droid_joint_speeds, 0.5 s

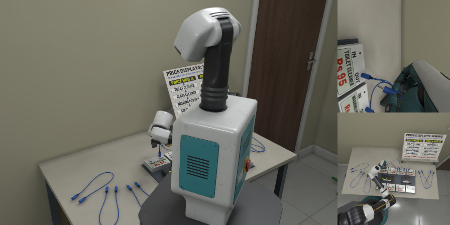R joints -6 37 109 -6 -80 2, 375 -516 129, -22 -65 -73, 98 -13 -17, 1, tips 19 35 106, 18 56 108, 6 45 62, -10 43 55, -22 42 51. Torso joints 430. Base. Camera -216 695 899, 38 -82 -42, -90 -43 2

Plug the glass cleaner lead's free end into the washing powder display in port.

[0.02, -0.23, -0.50, -0.91, 0.29, 0.48, 1.00, 0.001, 0.005, -0.002, 0.002, -0.005, -0.004, 0.000, 0.000, 0.000, 0.000, 0.000, 0.000, 0.000, 0.000, 0.000, 0.000, 0.000, 0.000, 0.000]
